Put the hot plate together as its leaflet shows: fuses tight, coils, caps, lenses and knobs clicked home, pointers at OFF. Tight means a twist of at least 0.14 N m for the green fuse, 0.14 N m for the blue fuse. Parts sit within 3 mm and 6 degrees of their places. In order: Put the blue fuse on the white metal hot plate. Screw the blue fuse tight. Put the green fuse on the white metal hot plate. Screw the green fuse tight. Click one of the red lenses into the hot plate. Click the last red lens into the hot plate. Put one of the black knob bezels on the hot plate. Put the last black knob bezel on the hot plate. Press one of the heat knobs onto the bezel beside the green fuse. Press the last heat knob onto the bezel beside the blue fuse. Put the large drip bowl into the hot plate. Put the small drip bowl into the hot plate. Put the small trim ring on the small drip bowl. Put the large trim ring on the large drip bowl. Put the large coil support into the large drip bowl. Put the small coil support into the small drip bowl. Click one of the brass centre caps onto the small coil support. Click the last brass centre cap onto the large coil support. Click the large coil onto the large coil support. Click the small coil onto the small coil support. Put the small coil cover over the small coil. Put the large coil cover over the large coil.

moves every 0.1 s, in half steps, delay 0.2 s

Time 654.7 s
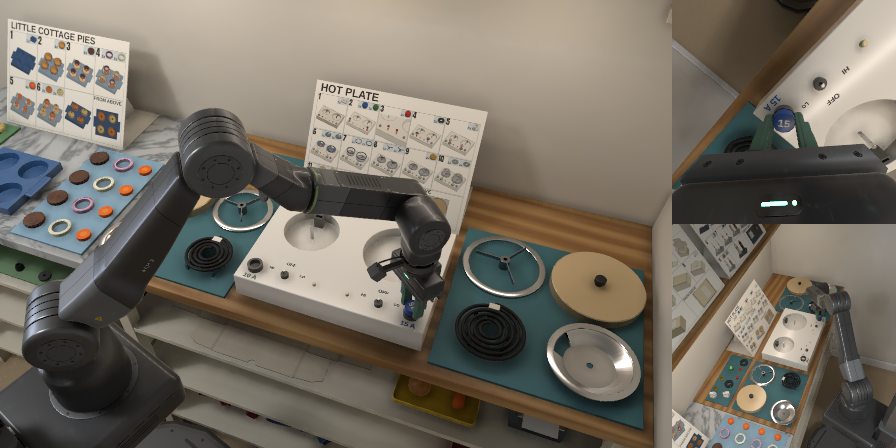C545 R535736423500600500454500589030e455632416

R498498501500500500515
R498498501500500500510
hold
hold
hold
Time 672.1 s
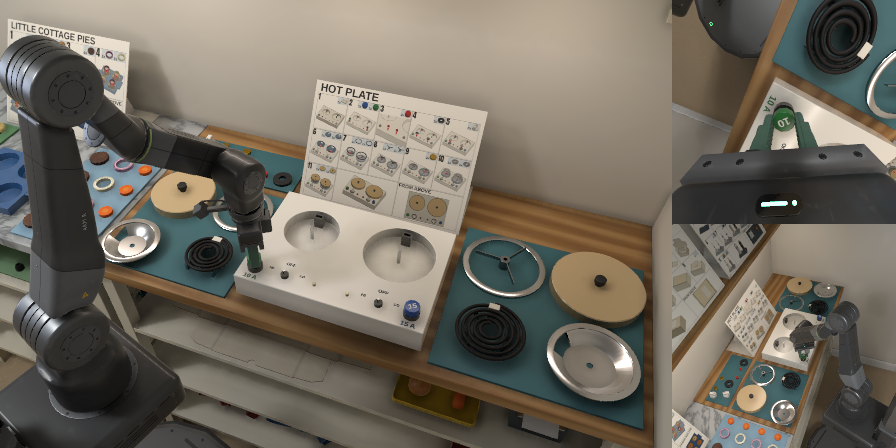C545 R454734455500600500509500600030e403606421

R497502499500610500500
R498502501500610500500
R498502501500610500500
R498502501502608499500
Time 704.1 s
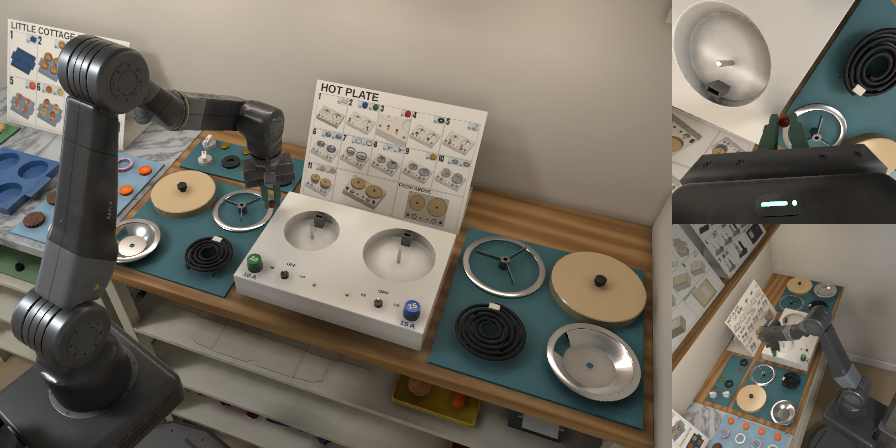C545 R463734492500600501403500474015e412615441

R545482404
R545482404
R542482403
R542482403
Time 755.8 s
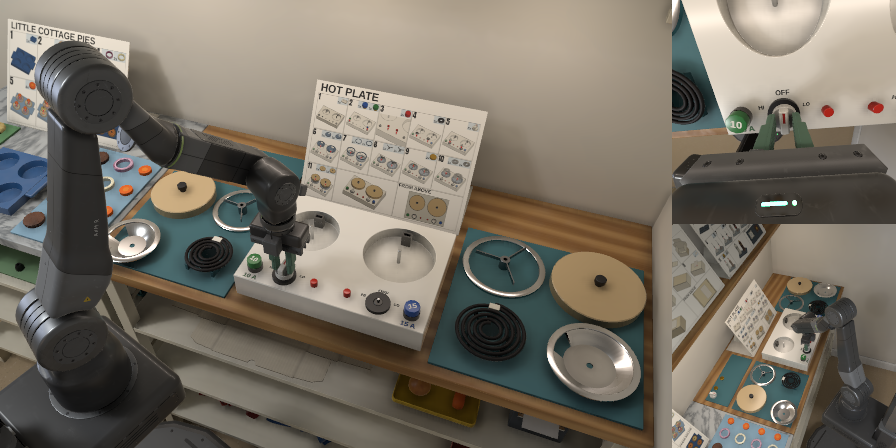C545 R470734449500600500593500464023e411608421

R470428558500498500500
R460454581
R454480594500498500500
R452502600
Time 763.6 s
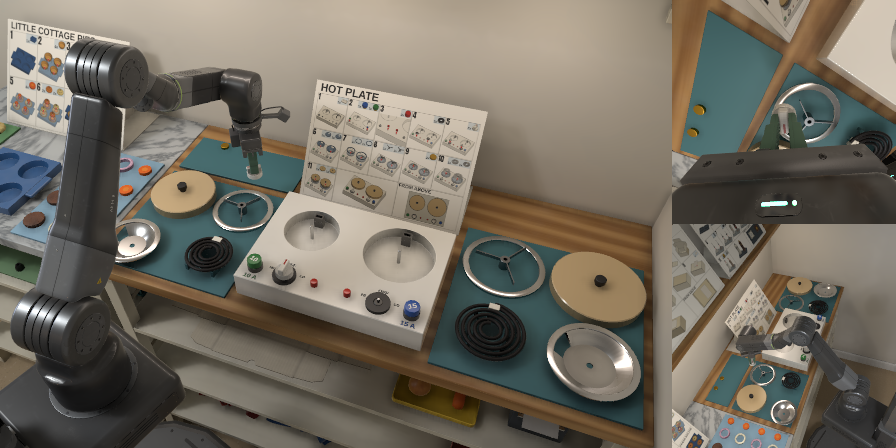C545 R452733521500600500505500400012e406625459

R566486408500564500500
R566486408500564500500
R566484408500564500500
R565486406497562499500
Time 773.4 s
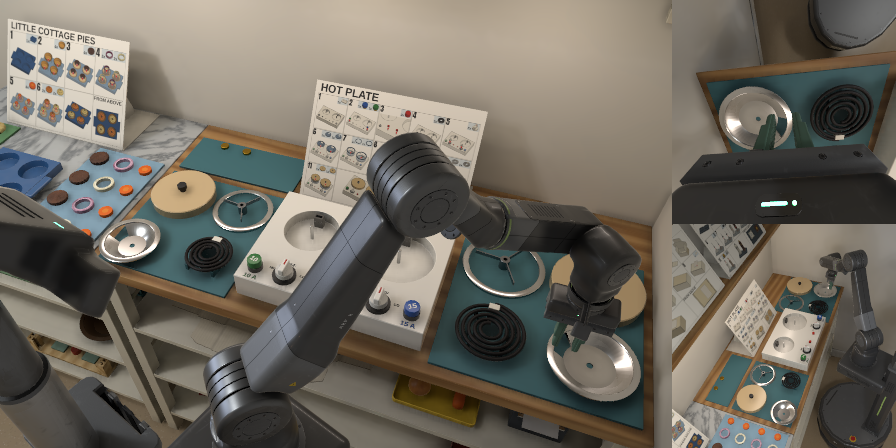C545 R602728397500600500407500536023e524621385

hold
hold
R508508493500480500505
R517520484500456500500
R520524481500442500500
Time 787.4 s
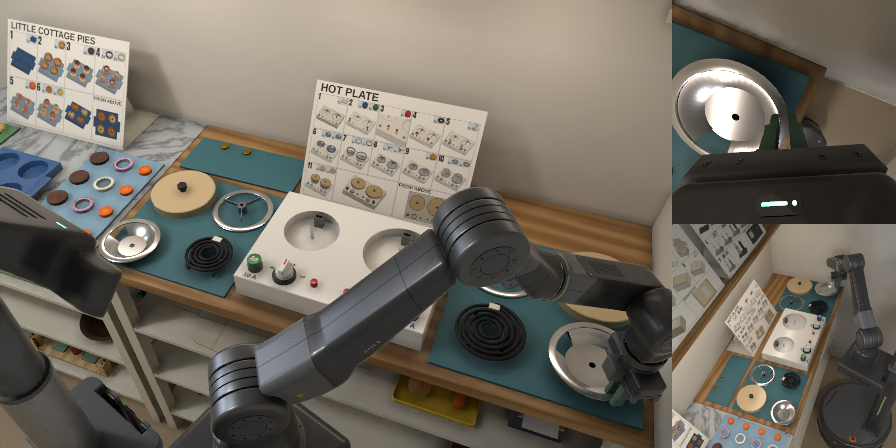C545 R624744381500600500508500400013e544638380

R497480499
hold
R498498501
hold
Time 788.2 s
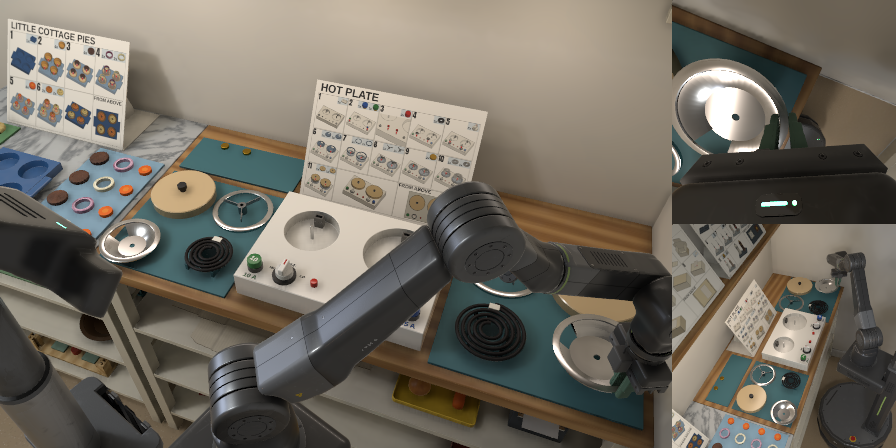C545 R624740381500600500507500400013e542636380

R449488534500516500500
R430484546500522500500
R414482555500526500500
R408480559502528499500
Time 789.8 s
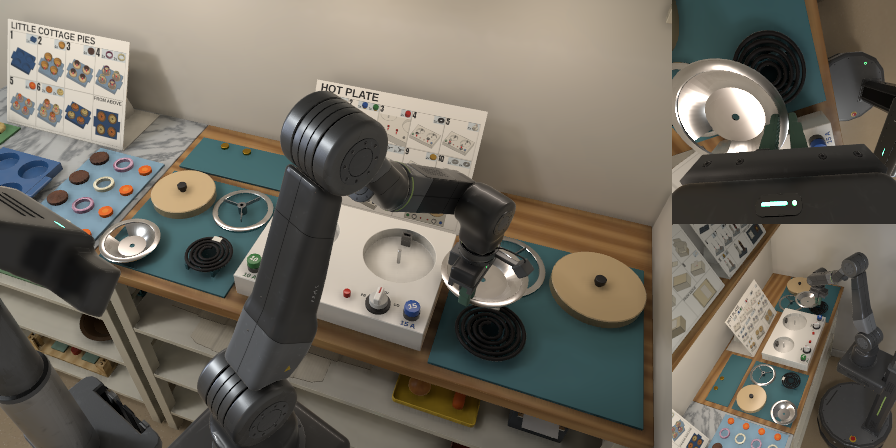C545 R554728429501600500435500424013e495609392

R410498559503528501500
R410498559503528501500
R412498560500528500500
R410498559500528500500
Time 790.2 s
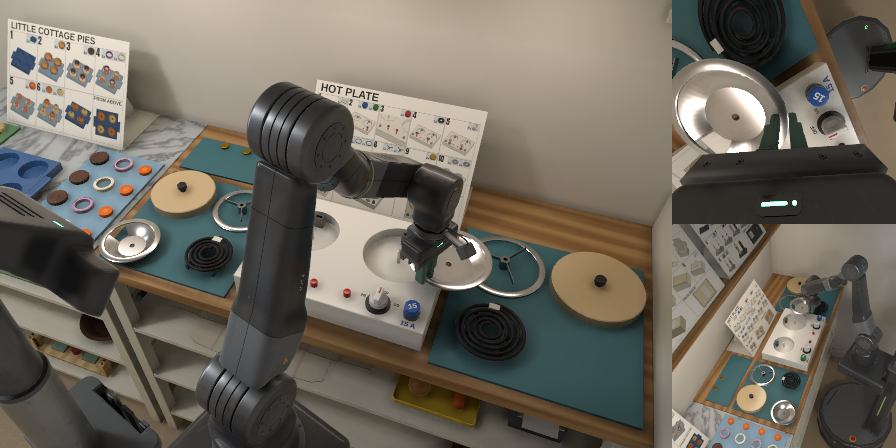C545 R535728441500600500421500439013e486607394

R411498558503528501500
R425498550503524501500
R442498539501520502500
R463498526501512502500
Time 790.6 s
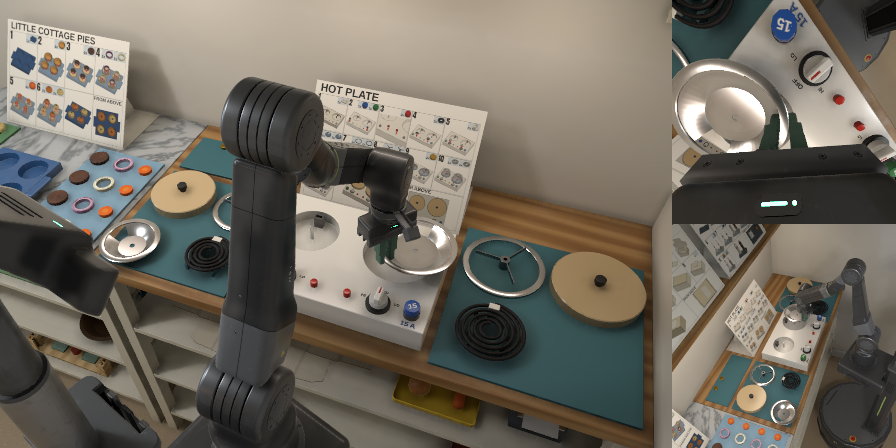C545 R518728453500600500411500455013e478607397

R478498515502508499500
R490498506
R496498500
hold
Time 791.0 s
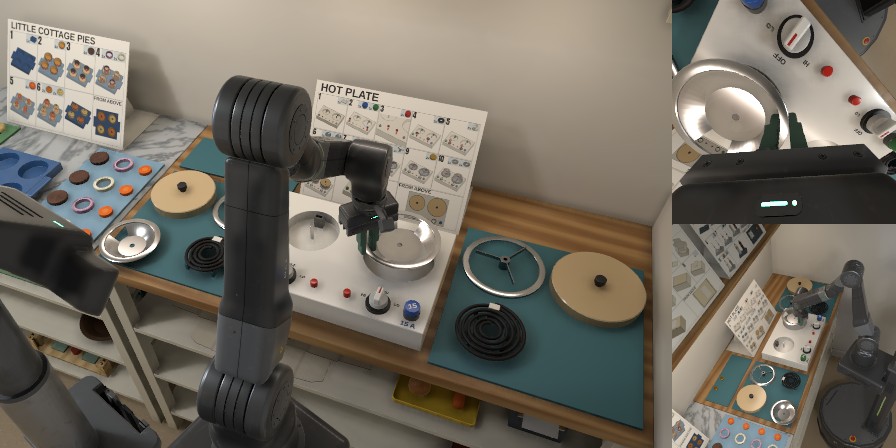C545 R514728456500600500409500460013e476607399

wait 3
R501500497
R503500497
hold
hold
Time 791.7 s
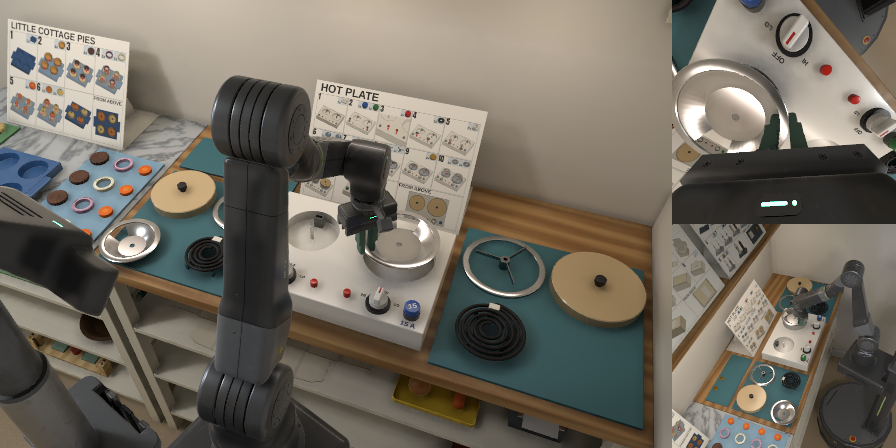C545 R514729456500600500409500459013e476607399

hold
R499508498
R501518497
R501524497
R499526498
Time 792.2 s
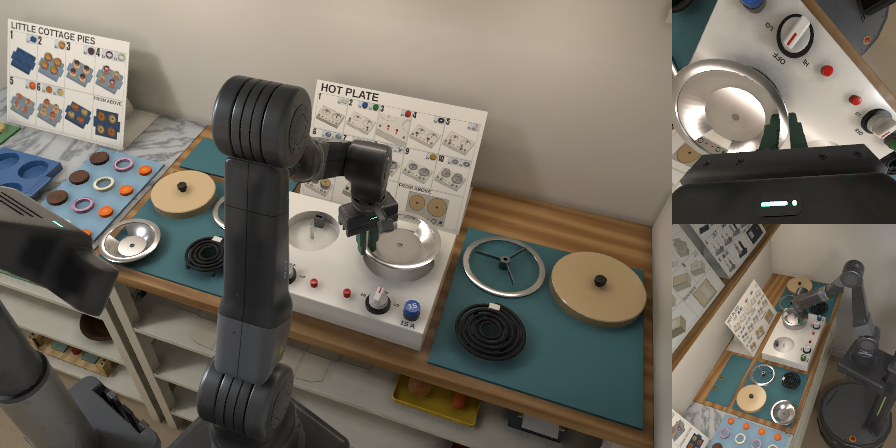C545 R514731456500600500409500459013e477608400

R499526498
R499526498
R499526498
R499524498
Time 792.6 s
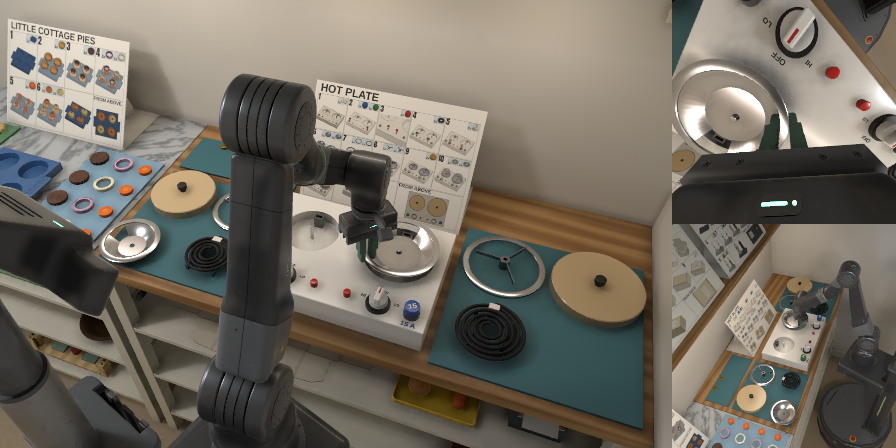C545 R514736456500600500409500459013e478609404

R499518498
R501508497
R501502497
R499500498
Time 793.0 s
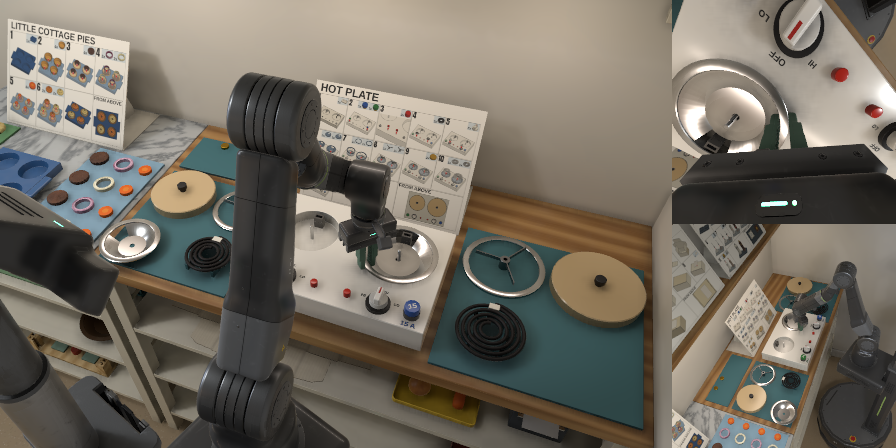C545 R514741456500600500409501460013e479611407

hold
hold
R499498498
R499498498500500500514
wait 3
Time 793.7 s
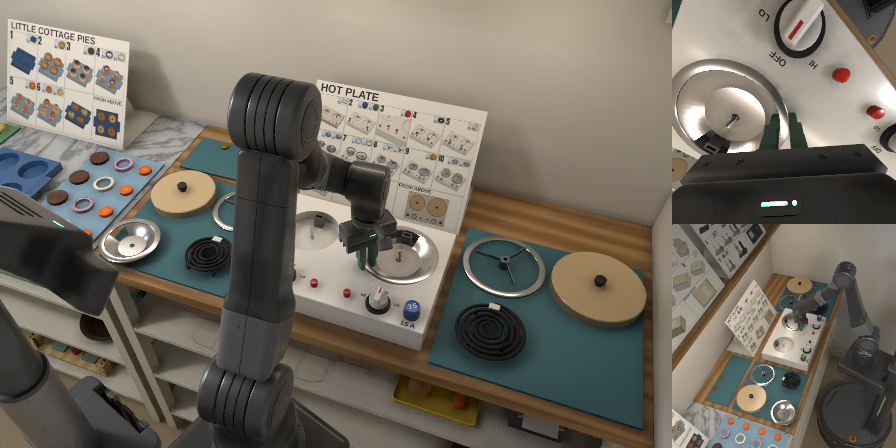C545 R514741456500600500409500459023e479611407

R499498498
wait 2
R496464500
R485432500500496500504
R450434503500486500500
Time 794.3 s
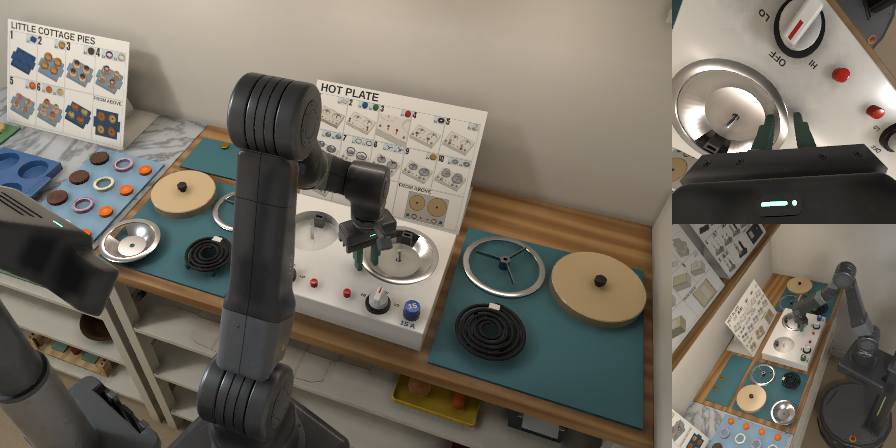C545 R514740456500600500409500459027e478610405

R415460509500474500500
R396484515500460500500
R392498516500450500497
R391506514498446501500
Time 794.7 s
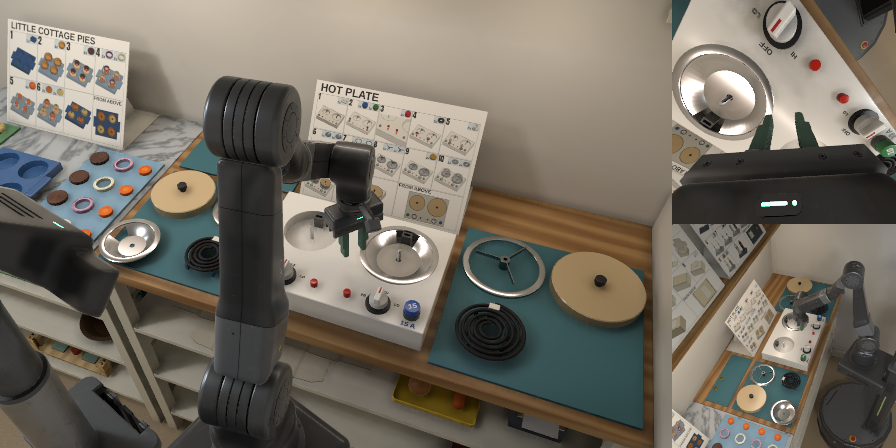C545 R499728458501600500417501444031e470606397

R391508514501446502500
R391510514501446502507
R391510512501446502500
R389510513499446503500
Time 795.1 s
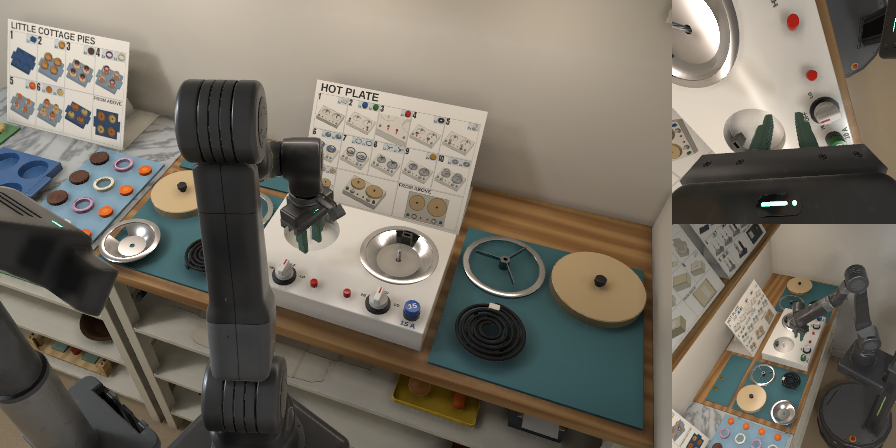C545 R475730461501600500446501416028e462606397

R389508515501444502500
R391510514500444500500
R391510514500446500500
R389510515499446503500
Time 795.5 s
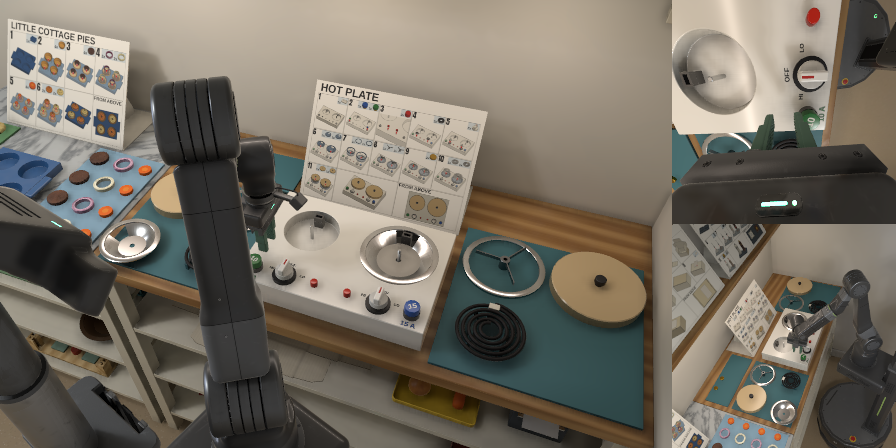C545 R455731464501600500478501402028e453607399

R389508515499444503500
R391508514501444502500
R391510514501446502500
R392510516501446502500
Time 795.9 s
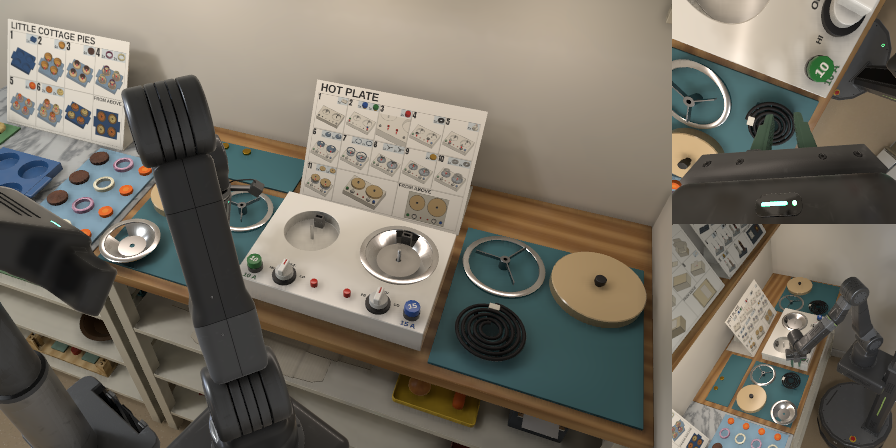C545 R428734468501600500523500403028e443610403

R392508516500446500500
R391508514500448500500
R393512514501452502500
R399524513499464503500
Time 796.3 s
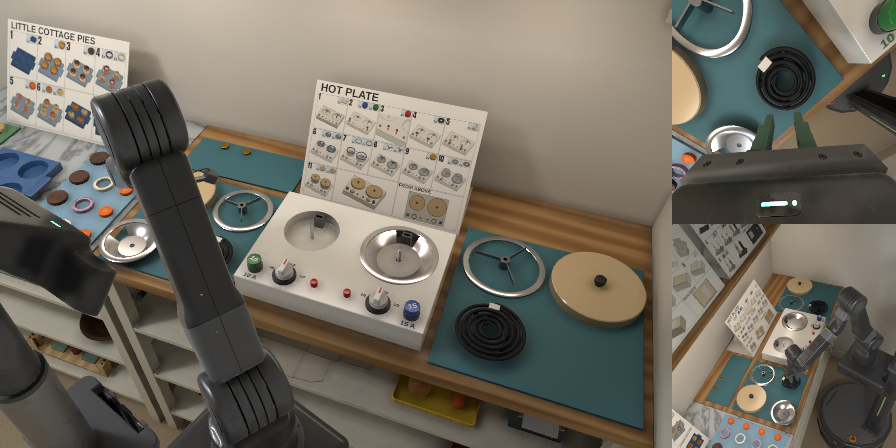C545 R408735471501600500555499417028e431615407

R412536512499480503500
R445548508501492502500
R481550501
R499532498
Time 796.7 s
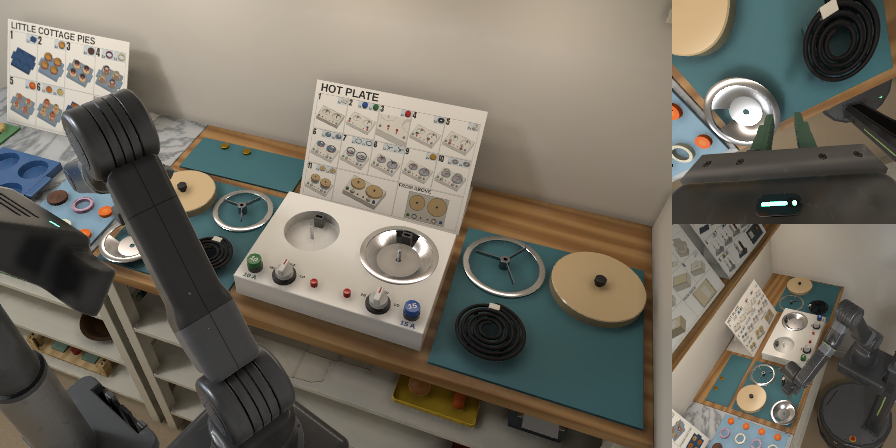C545 R387743474501600500573500431028e419623412

hold
R502500499500500500500
hold
R503500501500498500500
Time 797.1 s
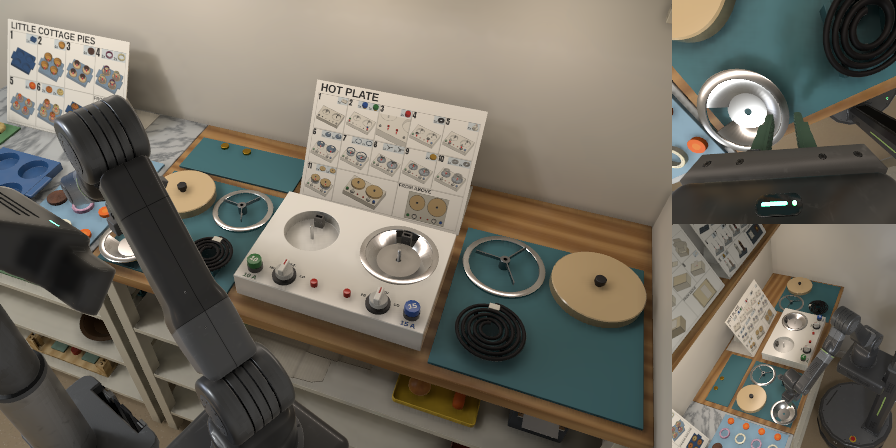C545 R387747474500600500573500431028e418624414

R507506501500494500500
R510512504500492500500
R508516503
R503514501
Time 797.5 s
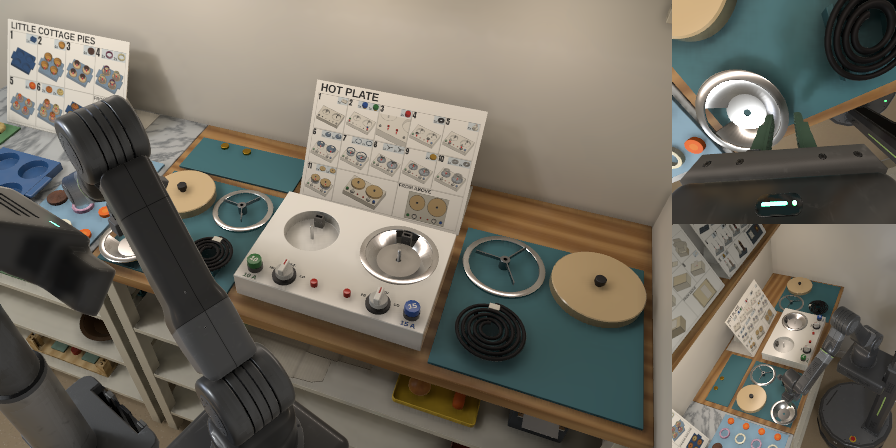C545 R388749474501600500575500434028e418625415

R502508499
hold
hold
R501498497500500500472
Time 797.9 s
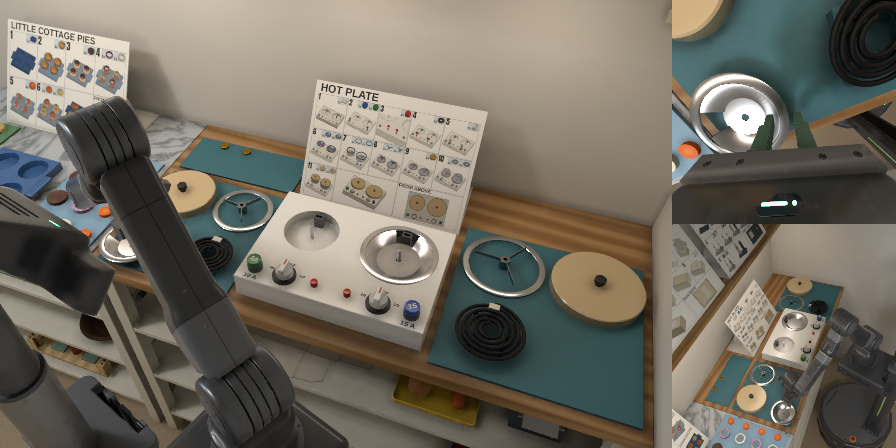C545 R388751475501600500575500434028e417626416

hold
hold
R502500499
hold
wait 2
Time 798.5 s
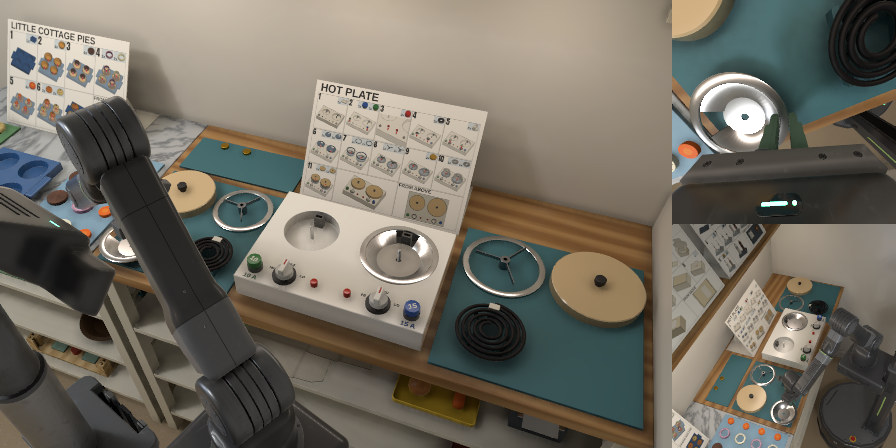C545 R388751474500600500575500434013e417626416

hold
R502484499
R502466499
R500448500
R500442500
R502460499
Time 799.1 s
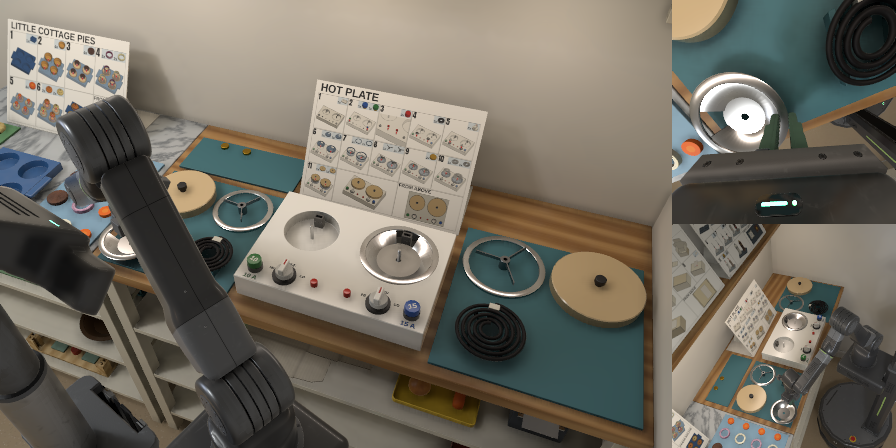C545 R388746475501600500575500434013e419623413

hold
hold
hold
R501498497
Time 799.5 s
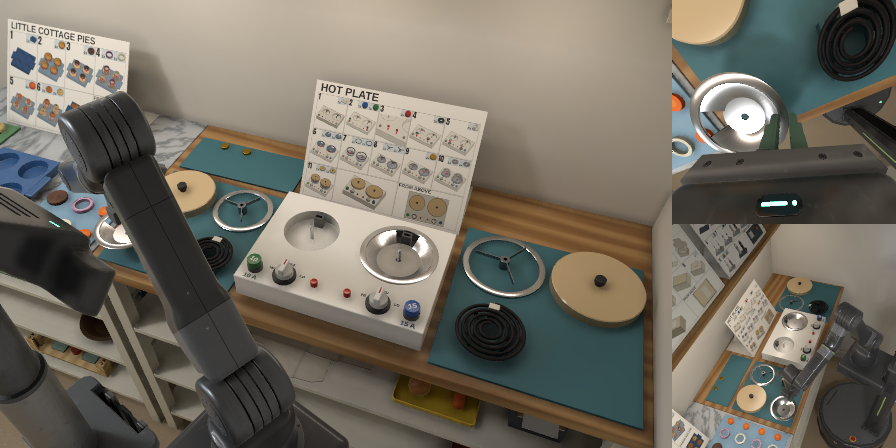C545 R388740475501600500575500434013e421622412

hold
hold
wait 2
R537490496501504502500
R573482494501512502500
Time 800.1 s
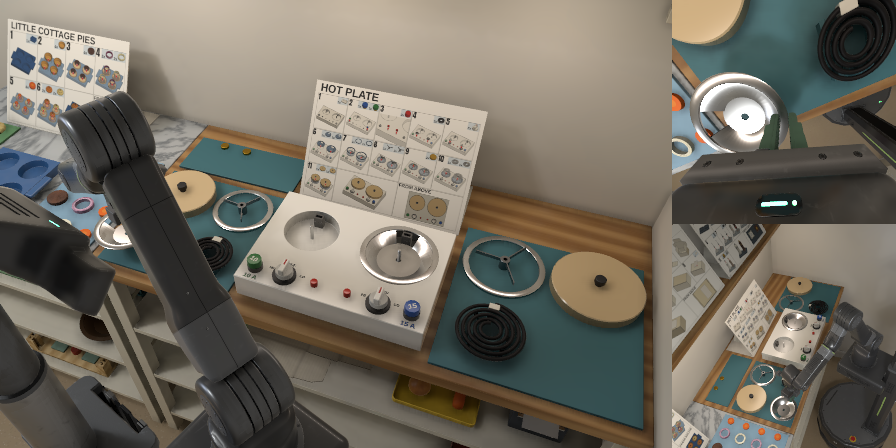C545 R388740474501600500575500434013e421621411

R598474492501528502500
R605474492500542500500
R609474492500548500500
R609474492499548498500
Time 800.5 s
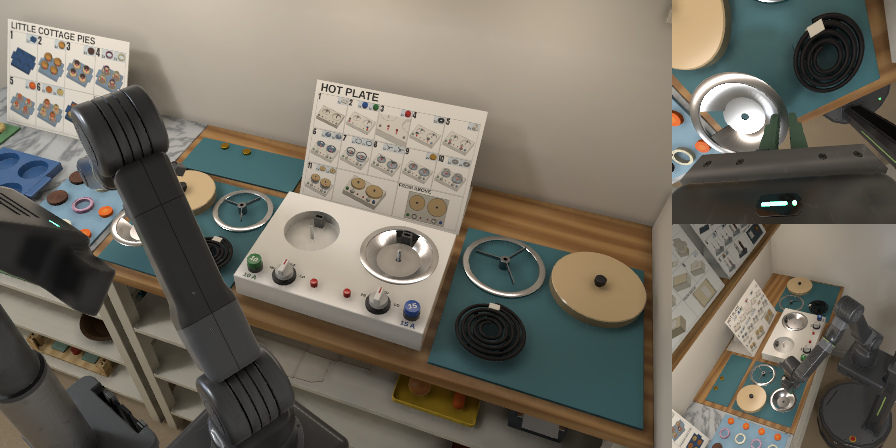C545 R403736473499600500565501424013e432615408

R610472489499550498500
R610472489500550500500
R609472492500550500500
R609474492499550498500
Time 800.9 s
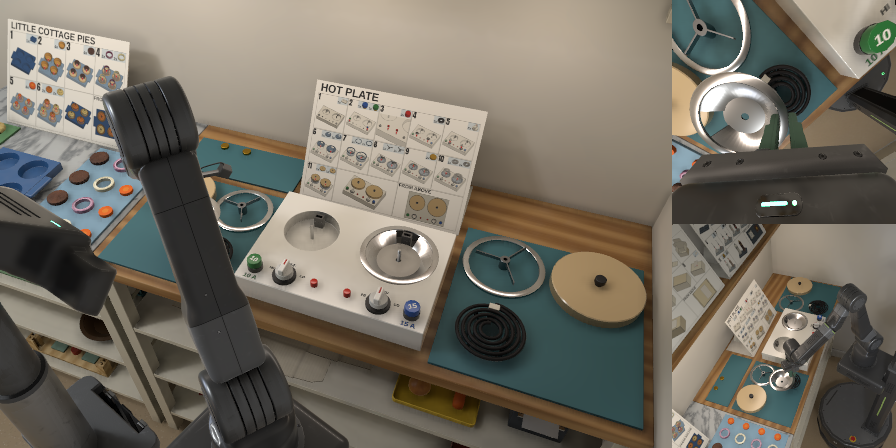C545 R426731472500600500534500406013e444610403

R609474492499550498500
R609472492502548499500
R608472490502548499500
R610476489499548498500
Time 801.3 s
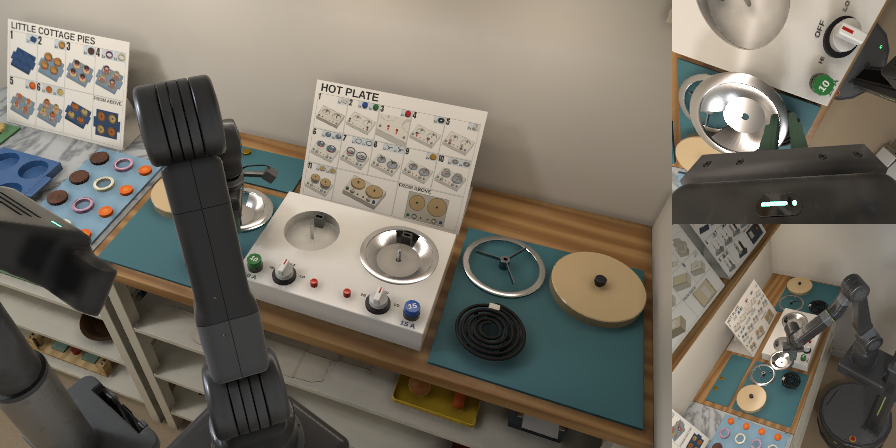C545 R450725470499600500497500400013e454606398

R608488490499538498500
R599504494501526497500
R563528496
R525542498
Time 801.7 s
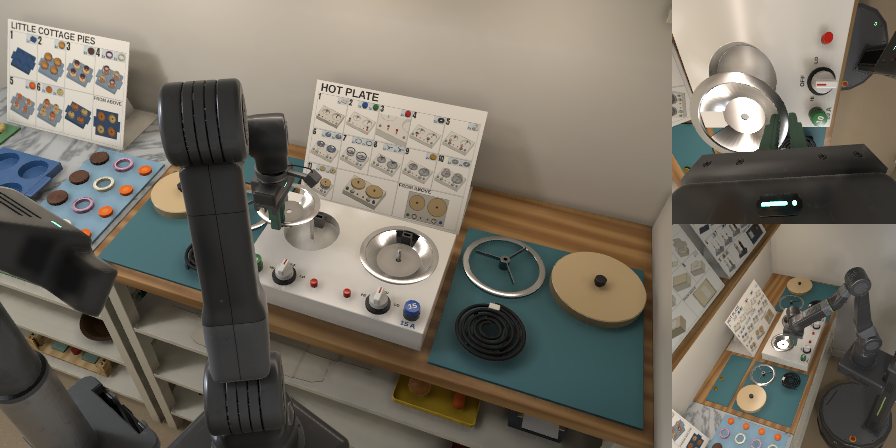C545 R475722468500600500465500406013e462605397

R504532498500500500500
R499512498
hold
hold
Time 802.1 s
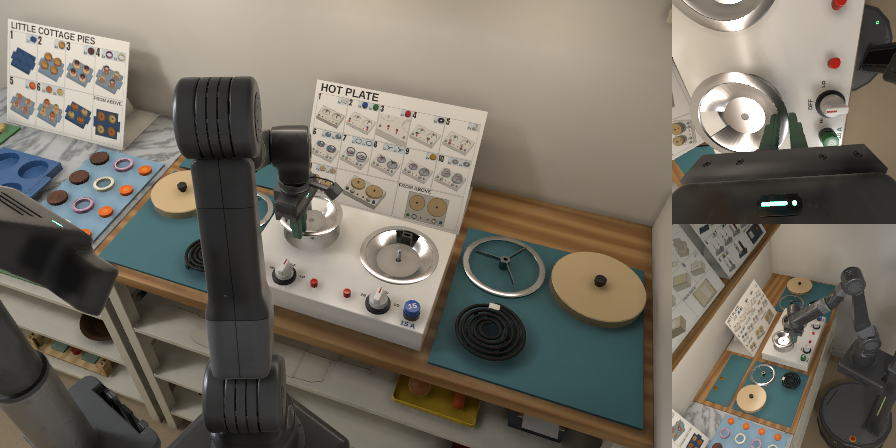C545 R478728468500600500464500407013e463607401

hold
hold
R498498501
hold
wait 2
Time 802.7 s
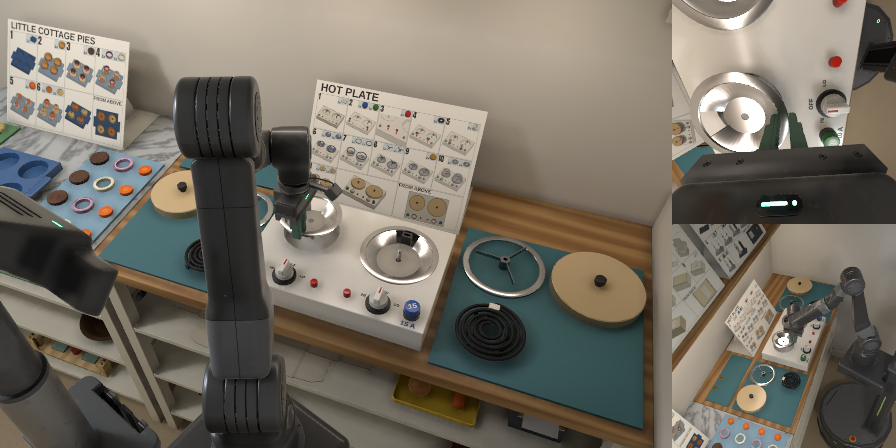C545 R478728468500600500464500407013e463607401

R501510497
R503522497
R503526497
R501524497
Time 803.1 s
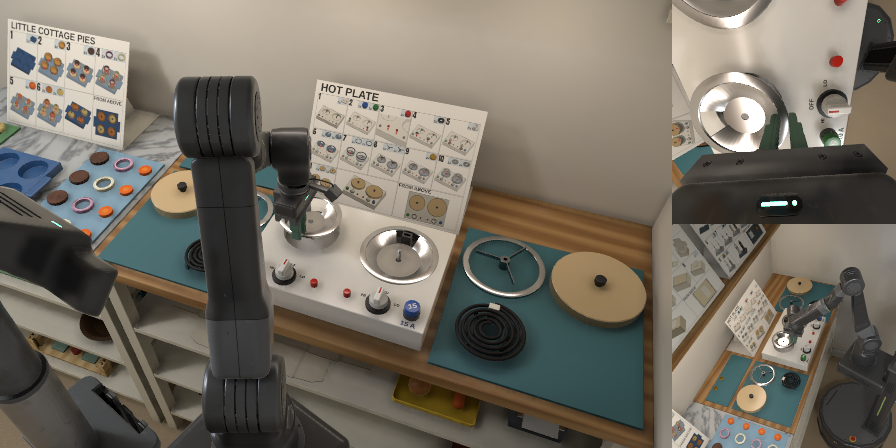C545 R478732468500600500464500407013e463608403

R499526498
R499526498
R501526497
R501524497
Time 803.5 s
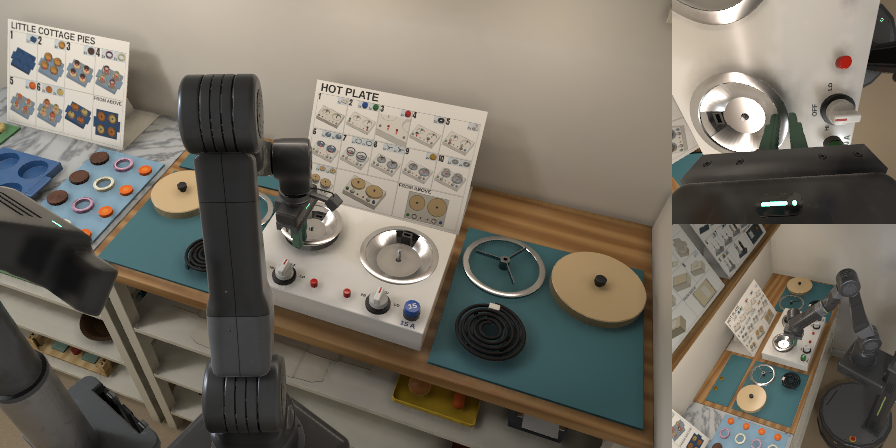C545 R478737468500600500464500407000e463610407

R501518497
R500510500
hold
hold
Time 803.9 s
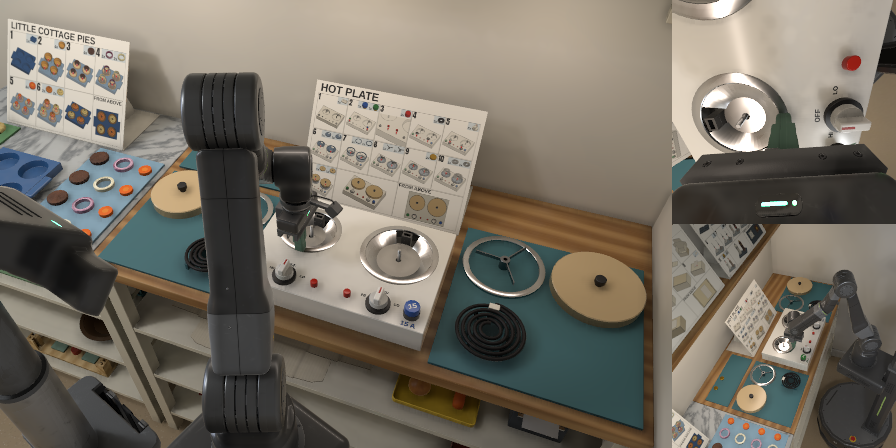C545 R478740468500600500464500407000e463611410

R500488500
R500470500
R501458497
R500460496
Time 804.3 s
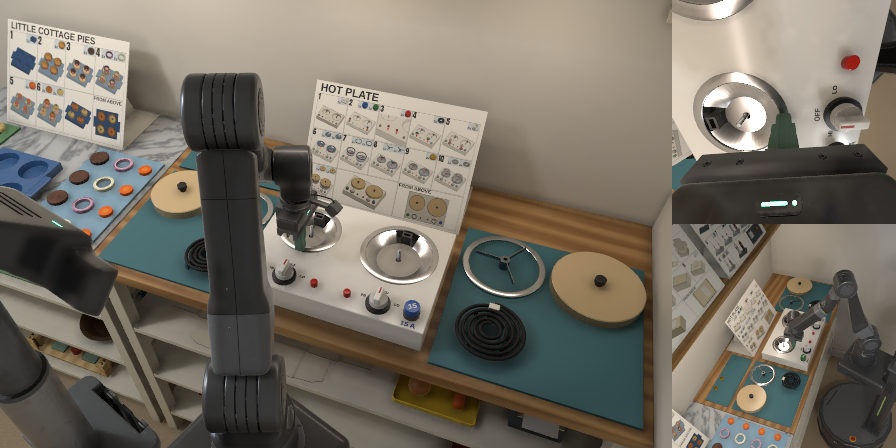C545 R478736468500600500464500407000e463610408

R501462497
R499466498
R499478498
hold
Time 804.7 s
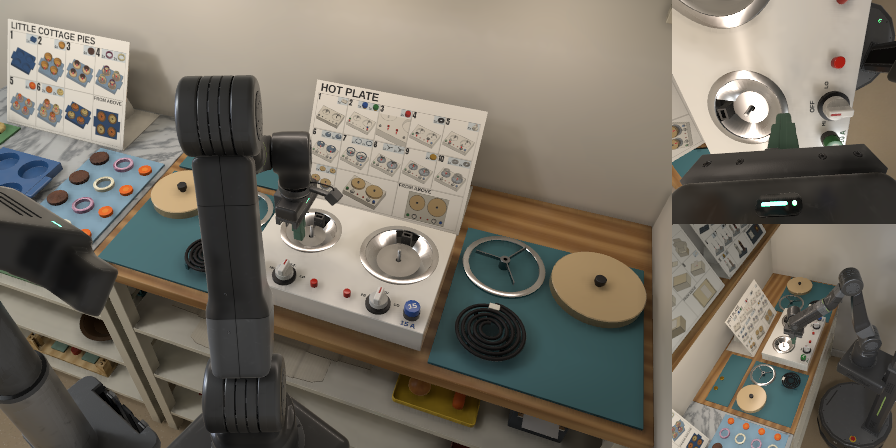C545 R478729468500600500464500407000e463607402

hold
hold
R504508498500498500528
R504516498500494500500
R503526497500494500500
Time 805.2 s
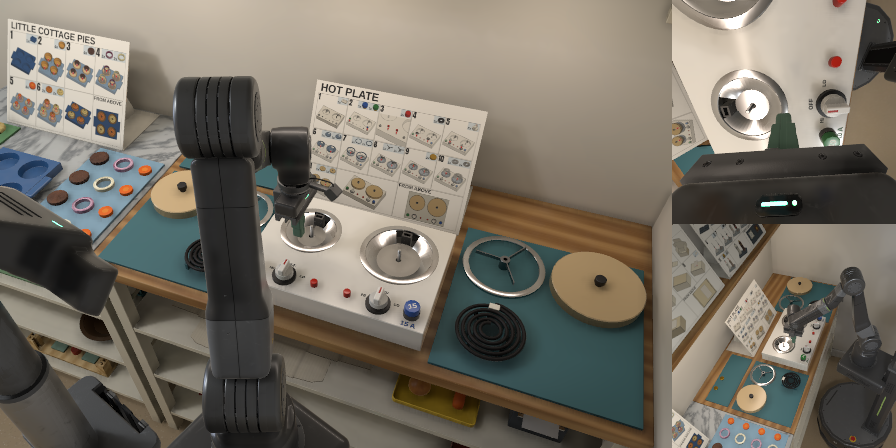C545 R478729468500600500464500407000e463607402

R503530497500494500500
R503532497500494500500
R503530497500494500500
R501524497
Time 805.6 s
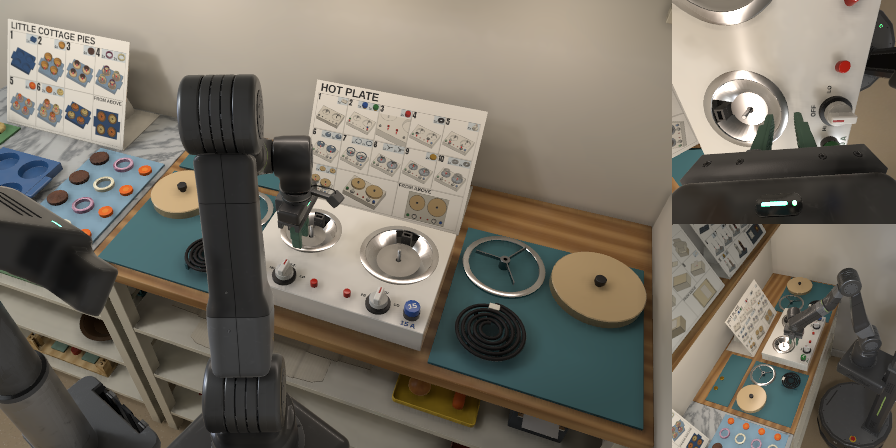C545 R478736468500600500469500405028e463609406

R502516499
R501510497
R501508497
hold
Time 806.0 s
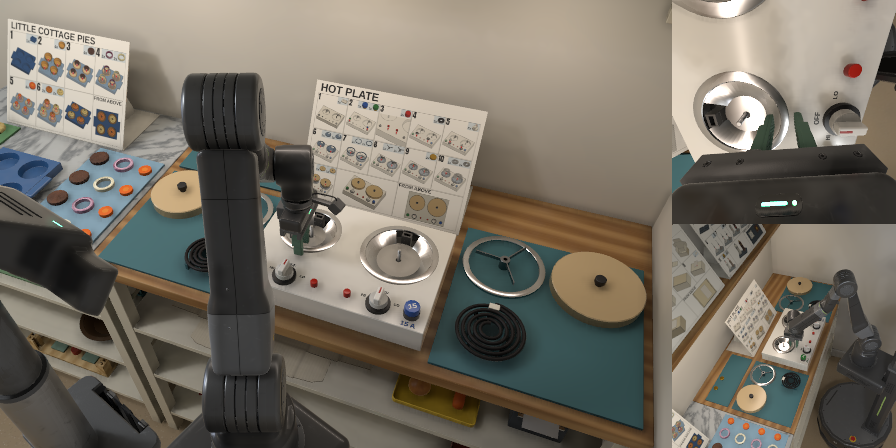C545 R479740468500600500470500405028e463611409

R500502500
R499500498500500500472
R499500498
hold
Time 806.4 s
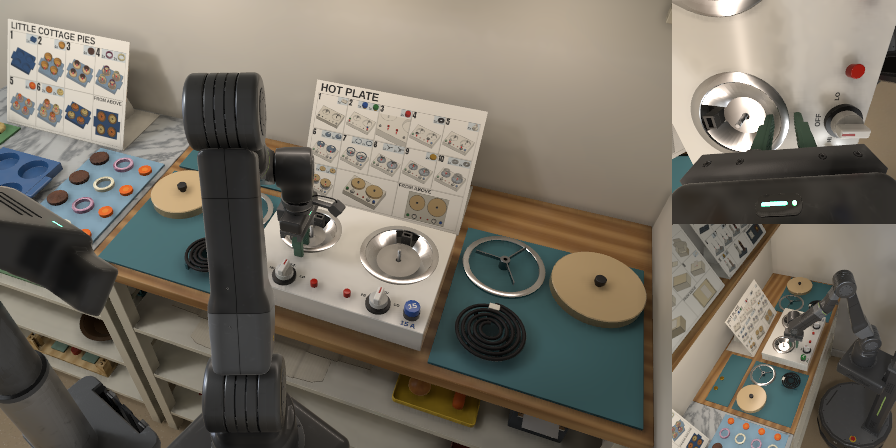C545 R479741468500600500470500405028e463611410

hold
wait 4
R503498497502496499500
R507498497502490499500
R509498496500488500500
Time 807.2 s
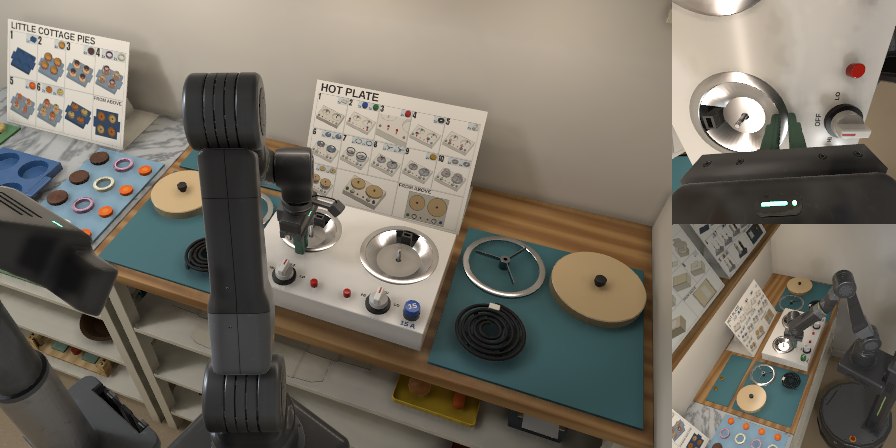C545 R479741468500600500470500404011e463611410

R509498496500488500500
R507498495500488500500
R505498496500490500500
R504500498500494500500
